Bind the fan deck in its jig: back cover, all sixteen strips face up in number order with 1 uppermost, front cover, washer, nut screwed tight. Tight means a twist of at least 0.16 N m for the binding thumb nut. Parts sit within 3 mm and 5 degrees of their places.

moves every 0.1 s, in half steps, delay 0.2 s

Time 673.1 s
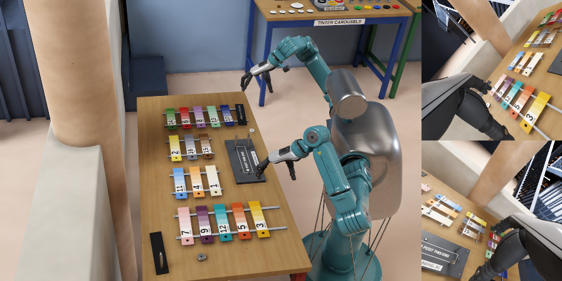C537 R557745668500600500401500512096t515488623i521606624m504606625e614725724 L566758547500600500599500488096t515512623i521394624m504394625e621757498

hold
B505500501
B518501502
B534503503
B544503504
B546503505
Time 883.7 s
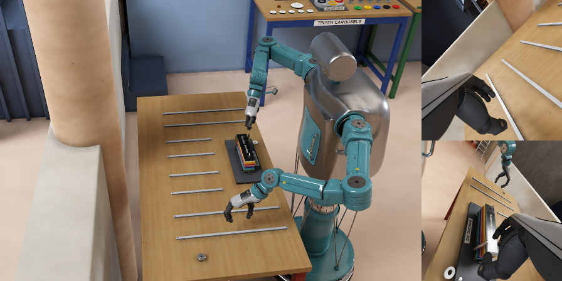C537 R557798675500600500475500403020t517522607i517572608m506543574e579745768 L537808544500600500599500515051t515487625i521421625m504420626e625745514

R519504523500462500500
R515522521500464500500
R514554516500470500500e502512500
R510582512500478500500e495518495
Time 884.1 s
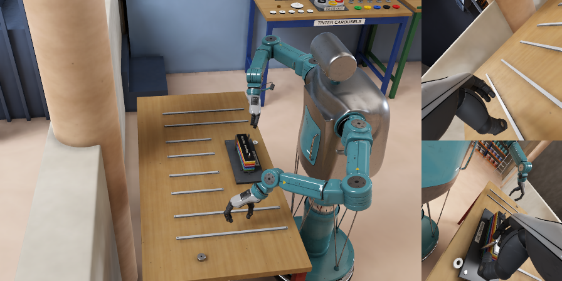C537 R560799679500600500499500400020t517522607i517572608m506543574e582746771 L537808544500600500599500515051t515487625i521421625m504420626e625745514

R507598507502486500500
R505590507502492500500
R503568505500494500500
R502540502
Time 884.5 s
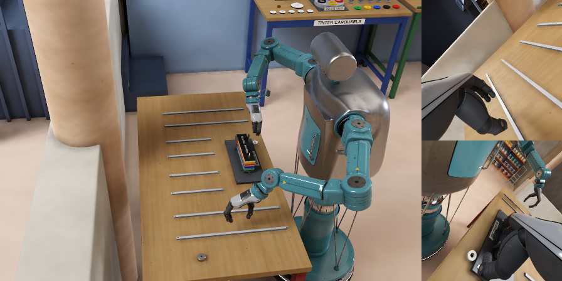C537 R562817682500600500513500401020t517522607i517572608m506543574e581751769 L537808544500600500599500515051t515487625i521421625m504420626e625745514

R500516500
R500504500
hold
hold
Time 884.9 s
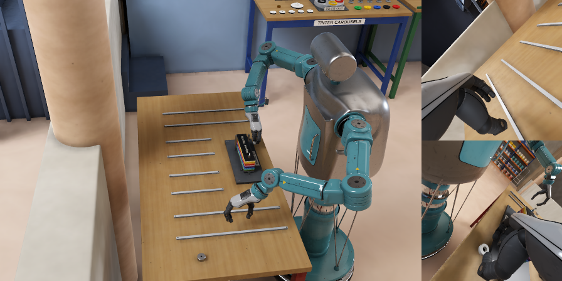C537 R562824682500600500515500401020t517522607i517572608m506543574e580753769 L537808544500600500599500515051t515487625i521421625m504420626e625745514

R500514500
R502526500
R502530500
R500526502
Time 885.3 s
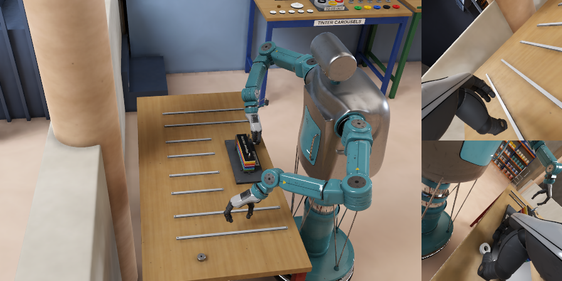C537 R563827682500600500515500401020t517522607i517572608m506543574e580754768 L537808544500600500599500515051t515487625i521421625m504420626e625745514

R500516502
R500506500
hold
hold
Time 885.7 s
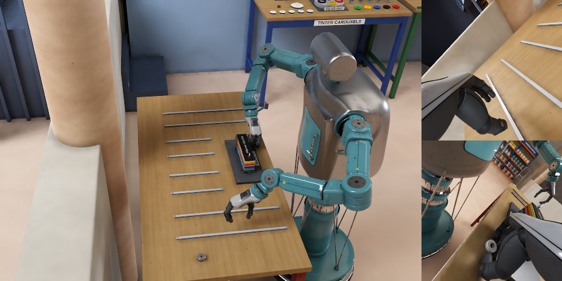C537 R563830682500600500515500401020t517522607i517571607m506543574e580756768 L537808544500600500599500515051t515487625i521421625m504420626e625745514

Rt501505500i501496501
hold
Ri500495501
Ri500495500
Rt500501500i500495500
Rt500502500i501495500
